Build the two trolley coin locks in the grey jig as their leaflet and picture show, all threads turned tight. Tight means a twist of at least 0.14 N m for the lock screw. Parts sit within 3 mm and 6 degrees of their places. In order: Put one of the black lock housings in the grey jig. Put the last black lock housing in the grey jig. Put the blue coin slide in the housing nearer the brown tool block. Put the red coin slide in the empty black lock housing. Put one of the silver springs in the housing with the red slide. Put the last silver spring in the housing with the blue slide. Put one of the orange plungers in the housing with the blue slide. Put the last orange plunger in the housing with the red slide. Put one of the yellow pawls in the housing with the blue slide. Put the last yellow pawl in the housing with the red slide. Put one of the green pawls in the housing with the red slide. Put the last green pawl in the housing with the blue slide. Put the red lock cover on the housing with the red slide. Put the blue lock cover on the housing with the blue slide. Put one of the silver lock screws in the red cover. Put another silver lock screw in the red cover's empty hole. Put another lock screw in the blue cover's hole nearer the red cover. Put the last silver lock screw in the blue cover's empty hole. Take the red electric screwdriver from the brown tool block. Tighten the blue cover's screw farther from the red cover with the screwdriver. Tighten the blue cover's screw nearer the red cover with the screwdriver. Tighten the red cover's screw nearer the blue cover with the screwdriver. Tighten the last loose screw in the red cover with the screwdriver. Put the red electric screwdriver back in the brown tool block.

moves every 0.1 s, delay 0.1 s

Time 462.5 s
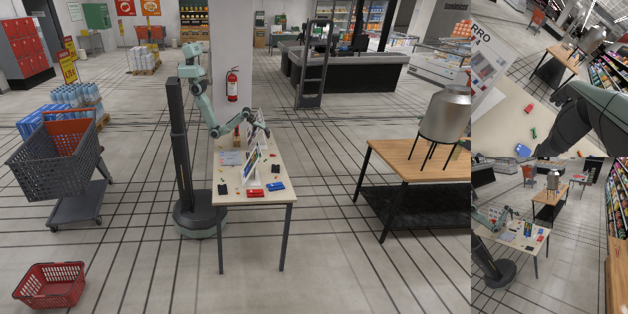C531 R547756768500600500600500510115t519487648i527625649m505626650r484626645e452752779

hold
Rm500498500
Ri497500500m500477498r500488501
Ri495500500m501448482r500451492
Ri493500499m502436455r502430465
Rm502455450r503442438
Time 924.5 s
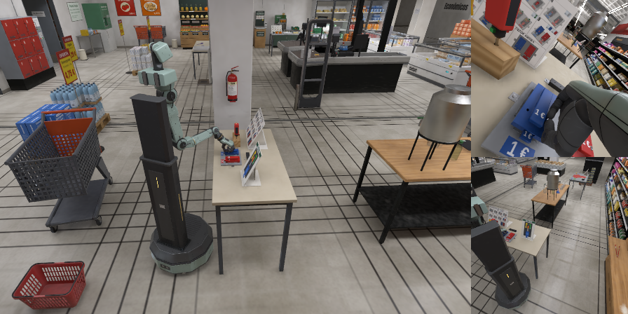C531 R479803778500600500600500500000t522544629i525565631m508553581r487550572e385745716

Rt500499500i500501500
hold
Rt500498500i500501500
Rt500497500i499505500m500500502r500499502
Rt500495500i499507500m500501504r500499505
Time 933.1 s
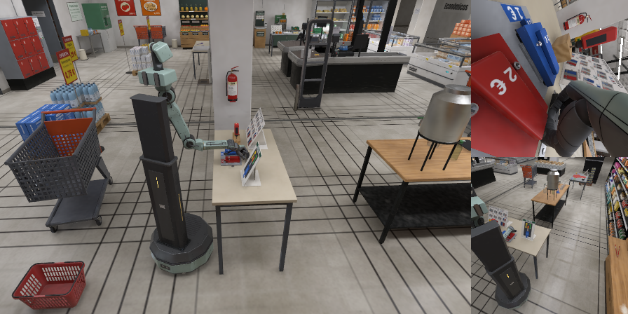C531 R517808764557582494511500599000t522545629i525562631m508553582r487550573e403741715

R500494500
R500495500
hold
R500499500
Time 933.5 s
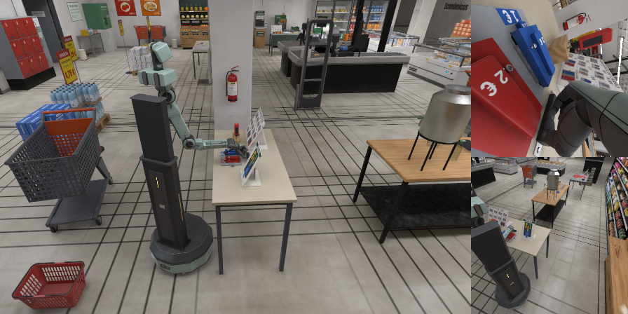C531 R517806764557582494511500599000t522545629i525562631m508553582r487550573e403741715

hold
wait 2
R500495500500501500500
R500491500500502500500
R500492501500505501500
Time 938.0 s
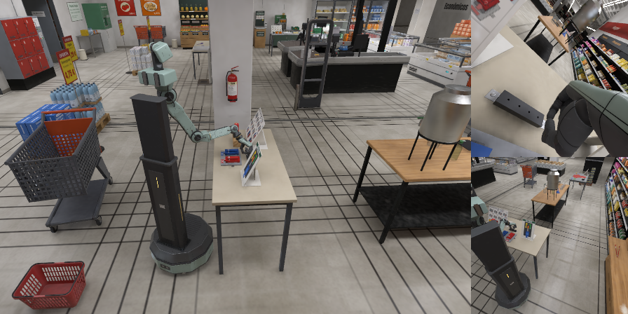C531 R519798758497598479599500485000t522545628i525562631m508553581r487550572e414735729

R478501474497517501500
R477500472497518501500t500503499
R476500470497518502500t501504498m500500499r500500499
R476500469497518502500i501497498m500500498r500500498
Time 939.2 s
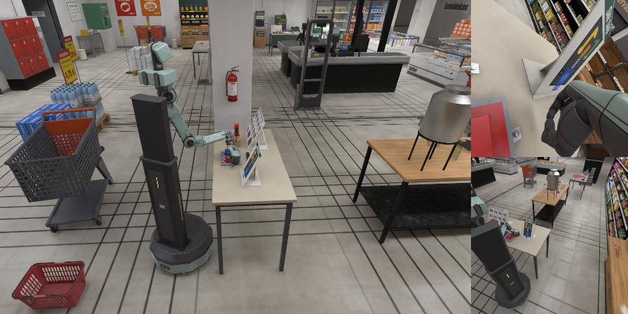C531 R488802720475595482557500418000t522545628i526562631m508554576r487551568e402741719

R493517490499510502500t500502499i500498499m500499501r500500501
R496516495499508502500i500499499m500499503r500499502
R499514498499506501500m500499504r500499503
R500512499r500499503
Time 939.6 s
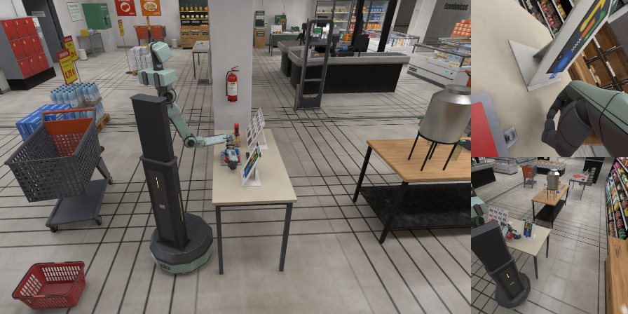C531 R485809716470594485545500411000t522545628i525562631m508553578r487551569e406740720

R500509500
R499504500500500500500
Rm500500501
Rt500501500i500499500
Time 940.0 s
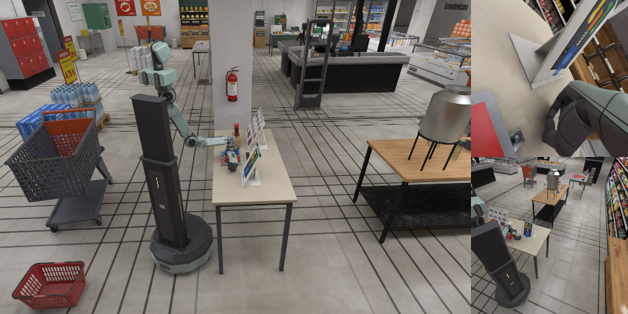C531 R484812716469594485543500410000t522545628i525563630m508553580r487550572e406740720

Rt500499500i500501500m500500499
Rm500500499
Rt500498500i500502500
Rt500496500i499507500m500500503r500499503
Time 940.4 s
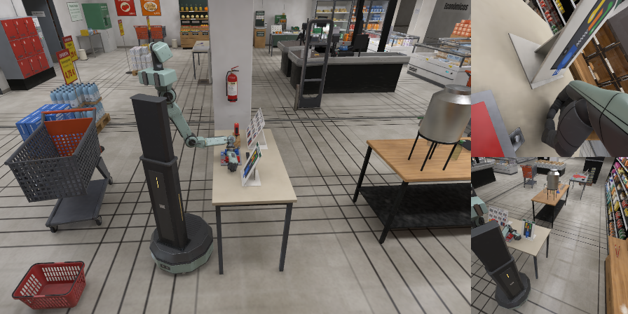C531 R484812716469594485543500410000t522545628i525563630m508553580r487550572e406740720

Rt500493500i499510500r500499505
Ri499508500r500499506
Rt500497500m500500506
Rt500501500m500500506r500500503
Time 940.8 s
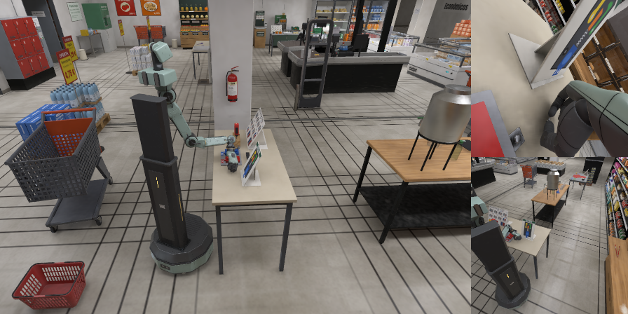C531 R484812716469594485543500410005t522539628i524573630m508553583r487549577e406740720

Rt500501500
R500498500m499500502
R500496500
R500493500
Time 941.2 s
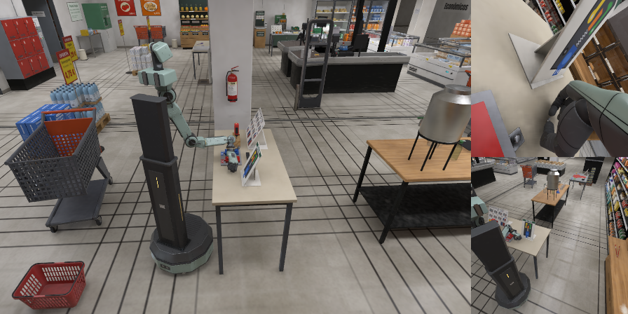C531 R484812716469594485543500410005t522539628i524574631m508553589r487549580e406740720

R500491500
R500490500
R500490500
R500491500
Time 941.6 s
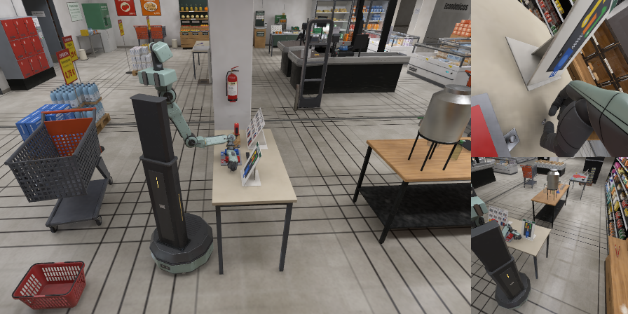C531 R485808716470594485543500410005t522539628i524574631m507552589r487549580e406740720

R500493500
hold
R500499500
hold
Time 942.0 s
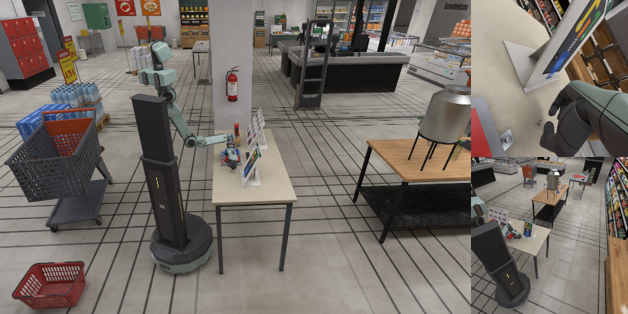C531 R485805716469594485543500410005t522539628i524574631m507552589r487549580e405740720

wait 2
R499500500500498499500t501499500i500501500
R499499501501495499500
R499499501501492498500t500499500
R499498500501490497500
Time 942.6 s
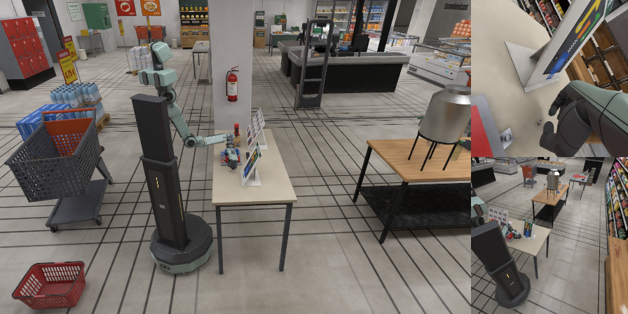C531 R485805716471595484548500412006t523538628i524574631m507552589r487549580e402741719

R499498499502487497500
R499498499503485497500
R499498499503484496500
R499498498503483496500
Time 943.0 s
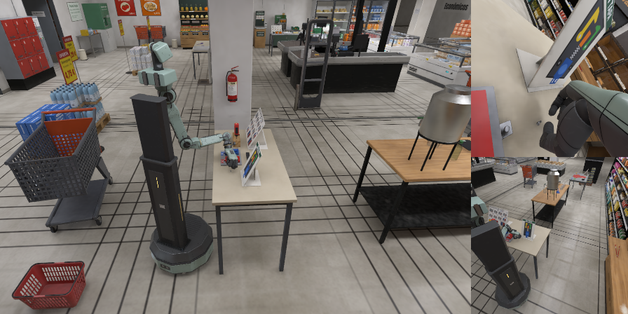C531 R485804716478596482563500422006t522538628i524575631m507552589r487549580e395743716

R499499498504483496500
R499499498504483496500
R499499497504482497500
R500500497504482497500
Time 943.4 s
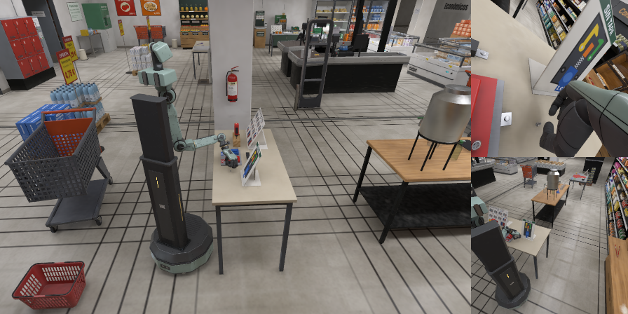C531 R485803715488598483581500441006t522538628i524575631m507552589r487549580e384745711

R500500497505483497500
R500500497505483497500
R500500497505483498500
R500500497505483499500
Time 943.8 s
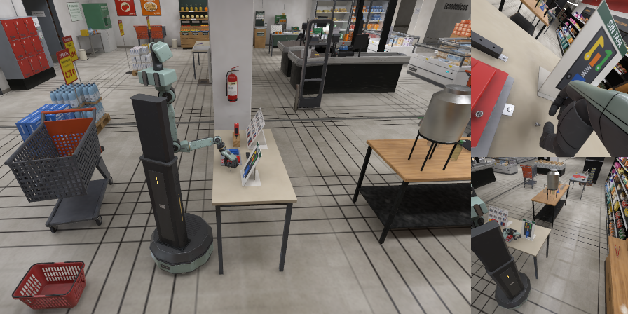C531 R485803714495599488594500466006t522538628i524575631m507552589r487549580e374746708

R500500497505484498500
R500500497504485498500
R501499497504487499500
R501500498504489500500
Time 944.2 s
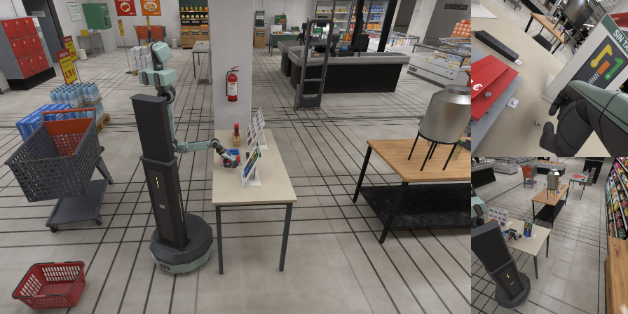C531 R486803713500600494600500493006t522538628i524575631m507552589r487549580e369745708

R500501498503490500500
R500500498502491500500
R500500498502493500500
R501500499502495500500
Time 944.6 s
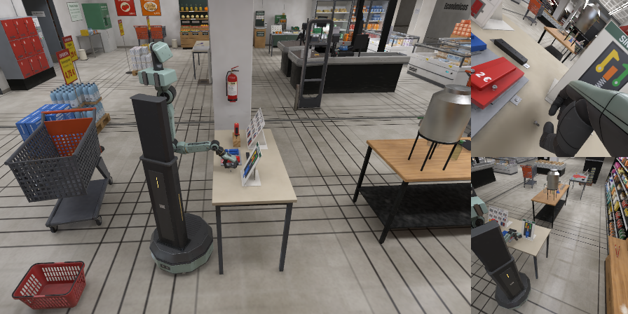C531 R486803713500600498600500506006t522538628i524575631m507552589r487549580e370745708

R500502500501497500500
R500504500
hold
R500501500
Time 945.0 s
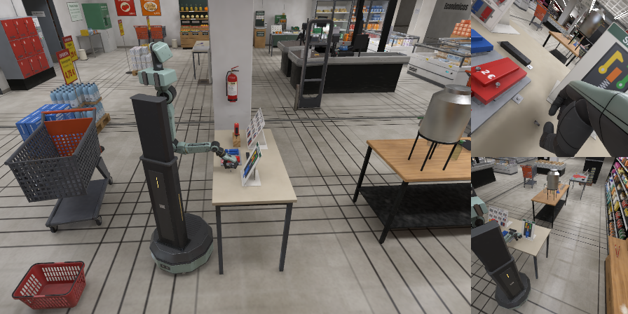C531 R486804713500600500599500511006t522538628i524575631m507552589r487549580e370745708

hold
hold
hold
R500500501498500500500
R500500502495500499500
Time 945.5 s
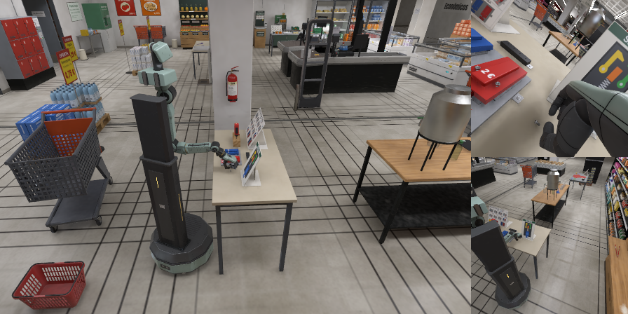C531 R486804713500600499599500511006t522538628i524575631m507552589r487549580e370745708

R499500504493500499500
R499500505490500499500
R499501506487501499500
R499502507485501499500
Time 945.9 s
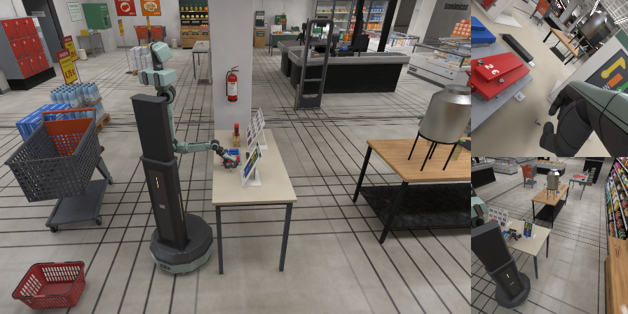C531 R486804714502599486599500511006t522538628i524575631m507552589r487549580e369745708

R499503506483500498500
R499505506482500498500
R499506505482501498500
R500506504482501499500
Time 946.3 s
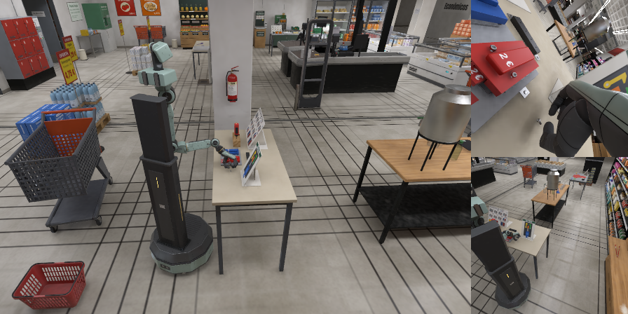C531 R485806715504591458600500510006t522538628i524575631m507552589r487549580e371745707

R501505504483501499500
R500505503485500499500
R500505502486500499500
R499505502488501499500
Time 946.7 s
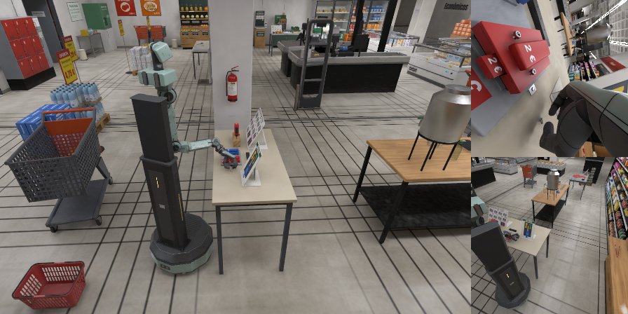C531 R485808716506578437600500509006t522538628i524575631m507552589r487549580e376746708

R500504502490501499500
R500504501491500500500
R500505501493500500500
R500505501496500500500
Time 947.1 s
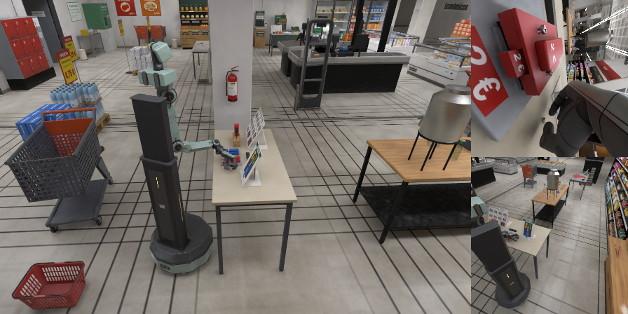C531 R485810716506568427600500508006t522538628i524575631m507552589r487549580e380745711

R500506501498500500500
R500506500
R500503500
hold
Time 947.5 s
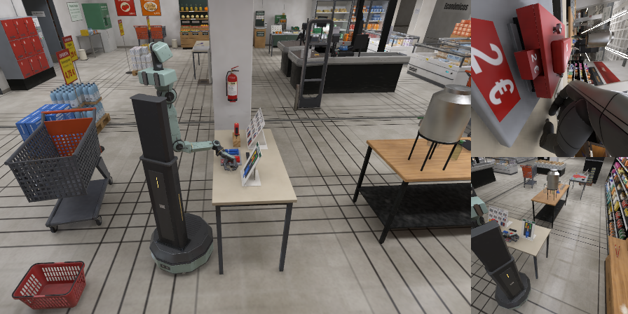C531 R486812716506567426600500508006t522538628i524575631m507552589r487549580e381745711

Rt500502500i500498500
Rt500505500i500495500
hold
Ri500495500
Rt500502500i501495500
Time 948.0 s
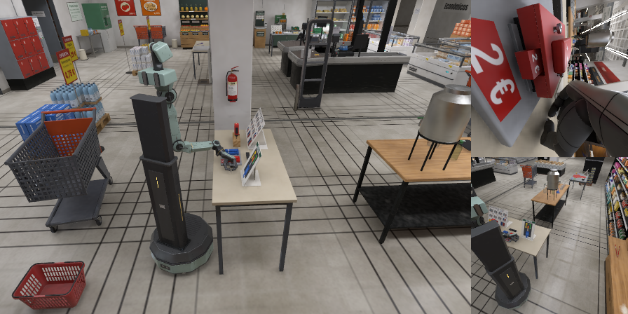C531 R485812716506567426600500508000t522542628i524570631m507552589r487549580e381745711

Rt500502500i501495500
Rt500503500i501495500
Rt500504500i500496500
Rt500500499i500499500
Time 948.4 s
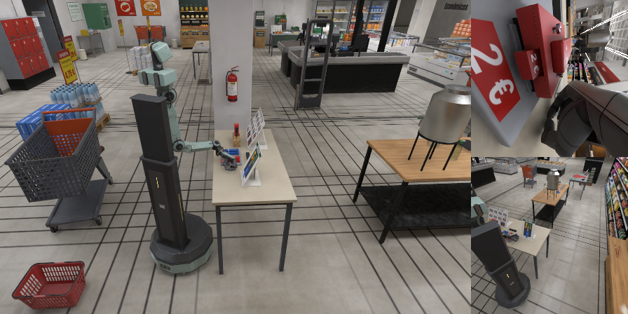C531 R485811716506567426600500508000t522544629i525565631m507552589r487549580e381745711

Rt500502498i500497498m500500499r500500499
Rt501504497i501495496m501500496r500500496
Rt501505498i501495497
Rt501504498m500500496r500500496
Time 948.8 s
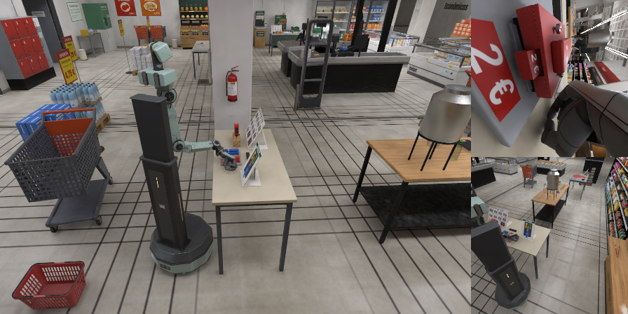C531 R485811716506567426600500508000t522544628i525565631m508552587r487549577e381745711

Rt501505498m500500496r500500497
Rm500500496r500500497
Rm500500496r500500497
Rm500500496r500501497
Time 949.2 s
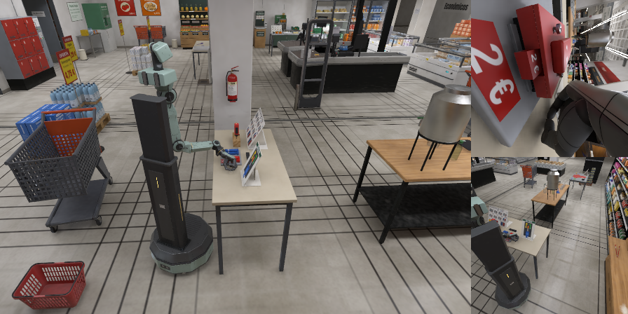C531 R485811716506567426600500508000t522544628i525565631m508553582r487549573e381745711

hold
Rm500500497r500501497
hold
R500500500m500501498r500501498
R500498500
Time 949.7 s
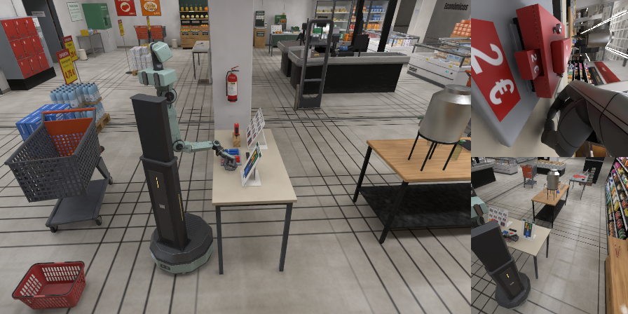C531 R485811716506567426600500508000t522544628i525565631m508553577r487550569e381745711

R500496500t501504498i501496498m500501499r499501499
R500494500t500502499i500498499m500500501
R500492500m500500503r500499502
R500491500m500499504r500499503
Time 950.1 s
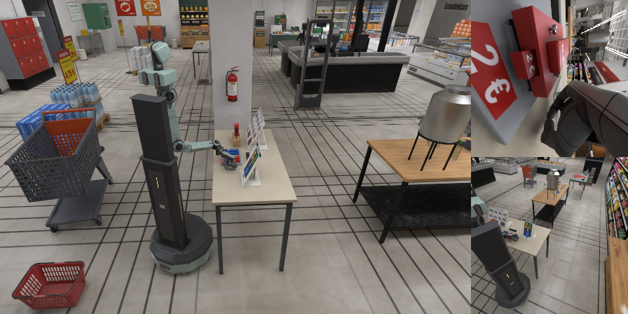C531 R485810716506567426600500508000t523544629i525565631m508554577r486551568e380745711

R500489500r500499504
R500488500m500500503
R500493500
hold
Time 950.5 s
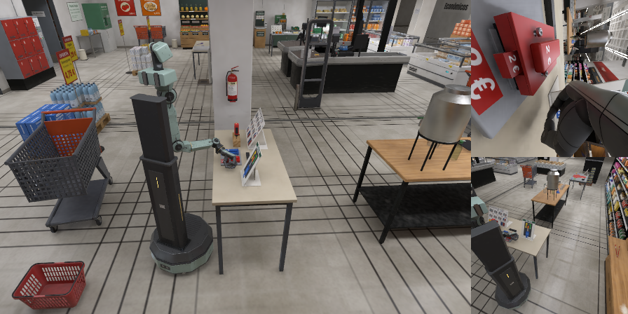C531 R485805716506567426600500508000t523544629i525565631m508553580r486550572e379745710

hold
hold
R500499500
hold
hold
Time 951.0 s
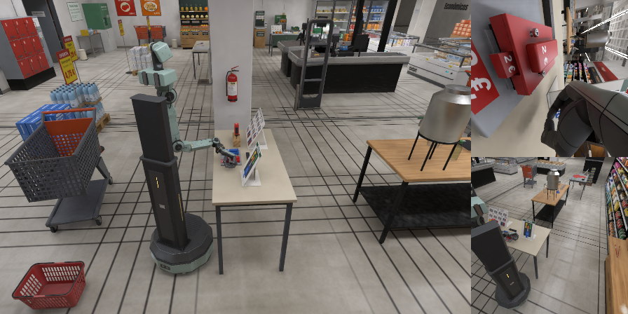C531 R485805716506567426600500508000t523544629i525565631m508553581r486550572e379745710

hold
R501497500502501500500
R502493501504503500500
R503490503507505500500
R505488505509506500500
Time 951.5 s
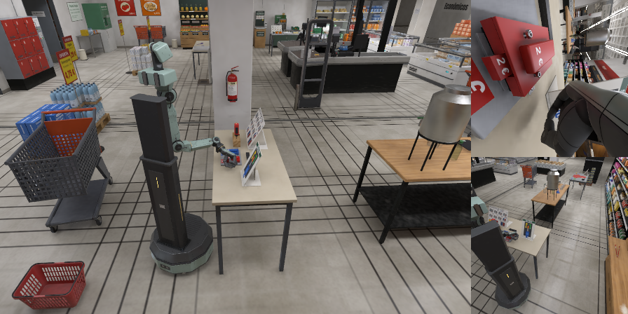C531 R486803716504569428600500506000t523544629i525565631m508553581r486550572e379745710

R509488509511507499500
R512491513512508499500
R514493515513509499500
R515496516514510498500
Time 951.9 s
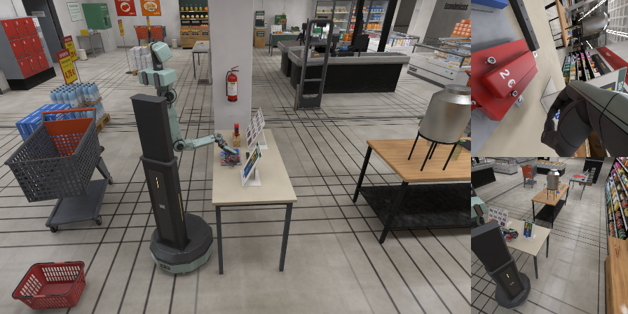C531 R490799722497581442600499494000t522544629i525565631m508553581r486550572e386745713

R515497516515510497500
R514498516515510497500i501497498
R514498517514510496500t499503499
R514499517514510495500
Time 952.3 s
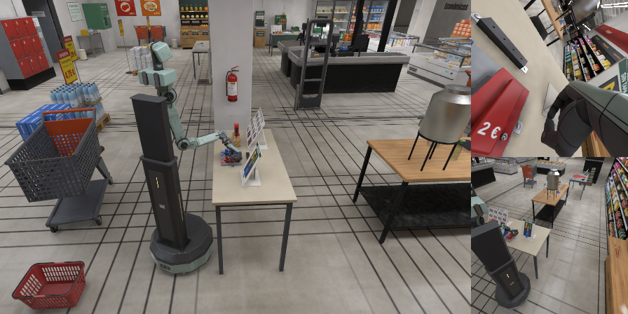C531 R496798730493592462597498478000t522544629i525565631m508553581r486550572e393744716

R513499516514510495500m500500499
R513499516514510494500t500504498i500496498m500500498r500500499
R513499516514510493500m500500497r500501498
R513499516513510493500t501505498i501495498m500500497r500501497
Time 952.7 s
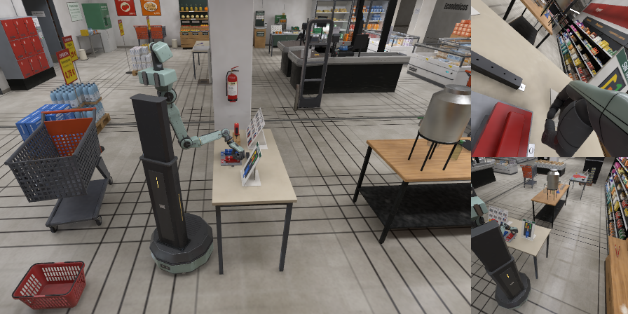C531 R502798738497599484592496462000t521544629i525565631m508553580r486550571e396743718

R513499517513509493500t501506497i501495497m500501497r500501497
R513500517513509492500
R512501517512510491500
R511500517512510491500m500500499
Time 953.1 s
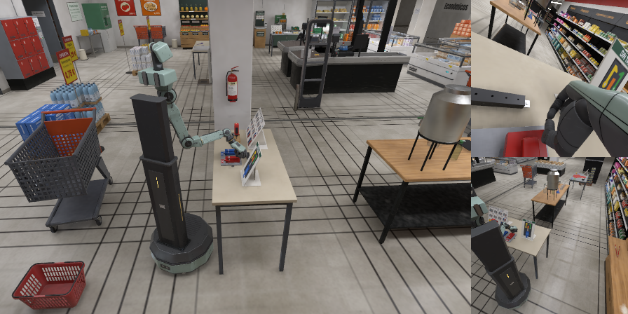C531 R508798746507600503585495448000t522544629i525565631m508554577r486551568e399742719

R512500517512510490500
R512500517511510490500
R511500518510509489500
R511501518510509489500t501505498i501495498r500500499
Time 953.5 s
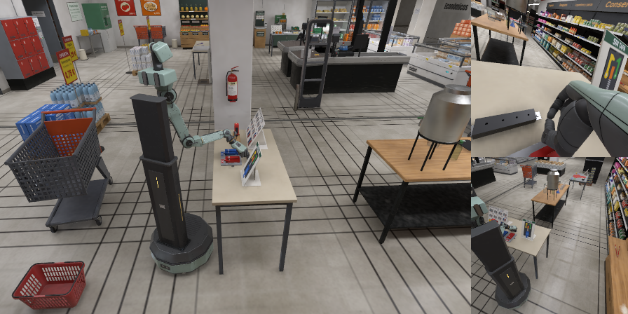C531 R514798754521596516576494436000t522544629i525565631m508554576r486551568e399742721

R511501517510509489500i501495497
R510501515509509490500t501504498i501496498
R509502514507508491500t500502499i500497499m500499502r500499502
R508503513506507491500m500499504r500499503
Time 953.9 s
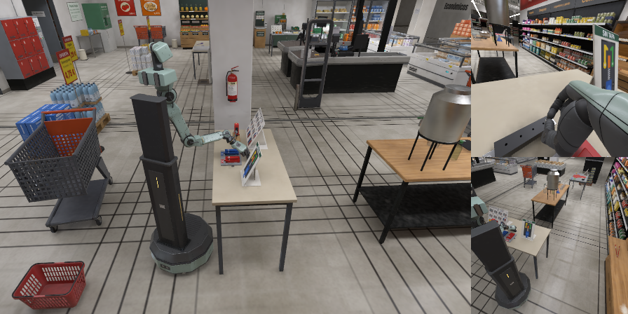C531 R519798762539588526565493425000t522544629i525565631m508554576r486551567e401741723

R506505510505506492500m500499504r500499504
R504508507504505494500m500500503
R503508504503504495500
R501509502502503496500
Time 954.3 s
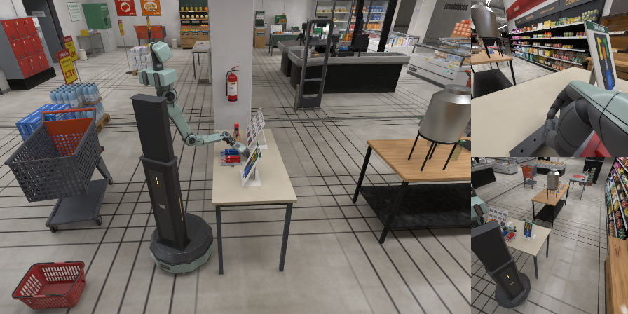C531 R523800766552581528557492418000t522544629i525565632m508553580r486550571e403740727

R499509501
R499507500
R500504500
hold
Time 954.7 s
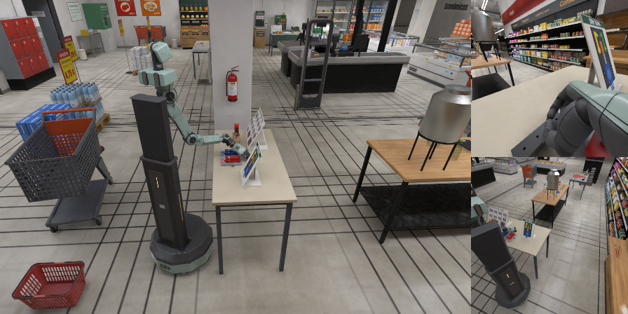C531 R523804767555578528555491417000t522544629i525565632m508553581r486550572e404739728

hold
hold
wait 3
R499502499
R499503499
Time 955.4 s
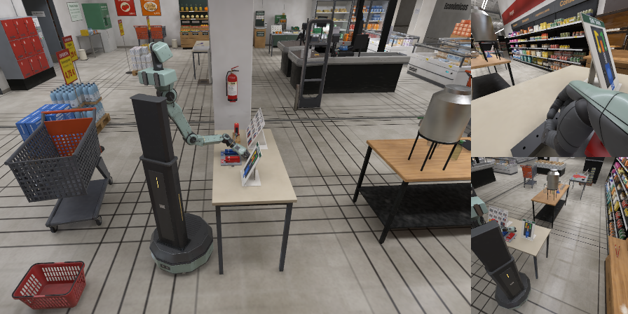C531 R523804767555578528555492417000t522544629i525565632m508553581r486550572e404739728

R500503499
R500502500
R500501500
R500501500
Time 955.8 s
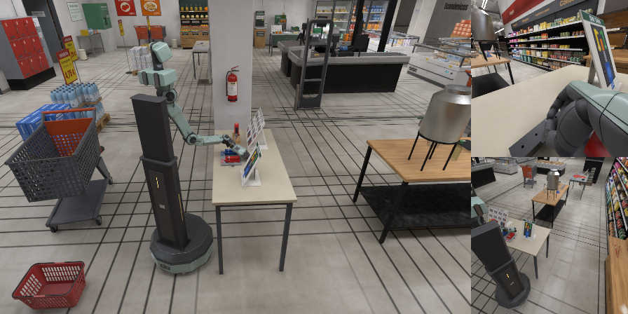C531 R523806767555579528555492417000t522544629i525565632m508553581r486550572e404739728

R500502500
hold
R500501500
R500501500
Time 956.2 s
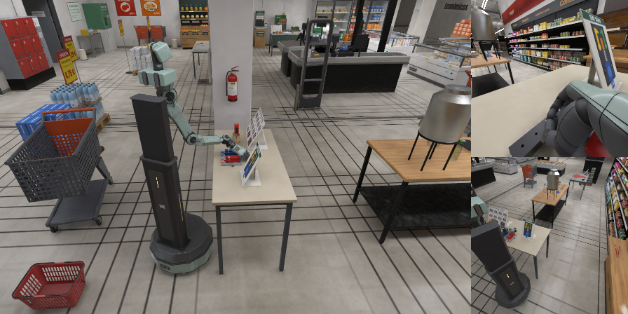C531 R523806767555578528555492417000t522544629i525565632m508553581r486550572e405739728

hold
hold
hold
hold
hold
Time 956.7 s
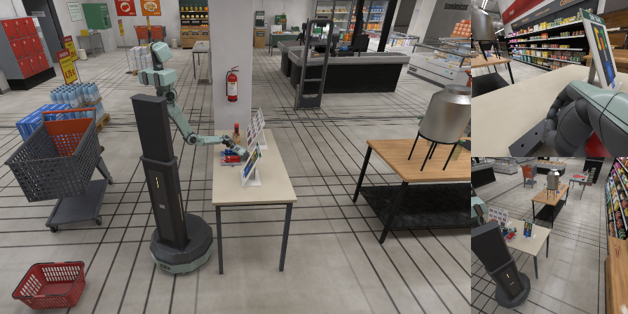C531 R523807767555578528555492417000t522544629i525565632m508553581r486550572e405739728

R500501500
R500502500
R500502500
R500501500
hold
